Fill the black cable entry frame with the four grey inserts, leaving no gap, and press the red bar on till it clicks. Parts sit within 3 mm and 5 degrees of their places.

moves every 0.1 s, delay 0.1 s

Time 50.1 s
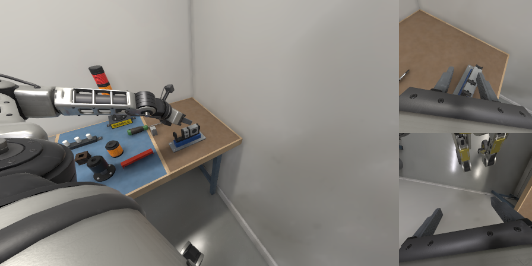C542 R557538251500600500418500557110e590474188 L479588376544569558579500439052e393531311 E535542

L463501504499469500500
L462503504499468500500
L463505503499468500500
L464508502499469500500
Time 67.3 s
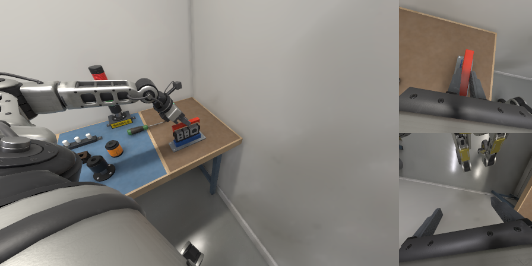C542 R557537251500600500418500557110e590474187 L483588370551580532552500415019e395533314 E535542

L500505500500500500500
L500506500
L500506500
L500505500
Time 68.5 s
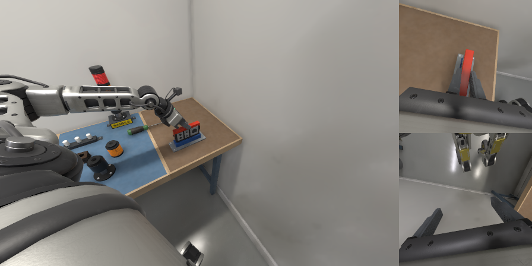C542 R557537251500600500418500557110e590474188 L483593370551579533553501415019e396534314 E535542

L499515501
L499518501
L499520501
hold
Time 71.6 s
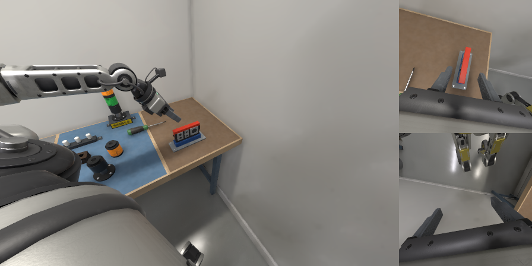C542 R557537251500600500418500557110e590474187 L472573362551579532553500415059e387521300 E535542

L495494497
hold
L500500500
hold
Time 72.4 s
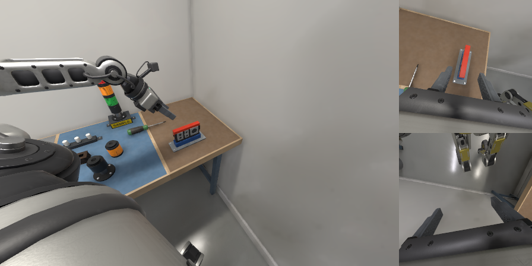C542 R557537251500600500418500557110e590474187 L469570360551580532553500415059e386519296 E535542

hold
hold
hold
hold
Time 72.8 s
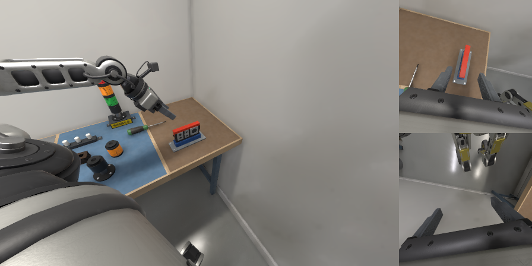C542 R557537251500600500418500557110e590474187 L469570360551580532553500415059e386519296 E535542

done
